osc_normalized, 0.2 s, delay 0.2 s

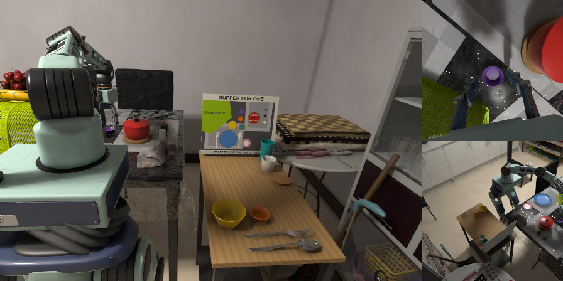R 698 122 797, -1 0 -100, -57 -82 0, 77. Base. Camera -494 -247 1248, 91 -12 -41, -10 -99 6

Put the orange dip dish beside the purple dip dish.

[-0.076, -0.073, 0.202, 0.000, 0.000, 0.000, -0.11, 0.000, 0.000, 0.000]
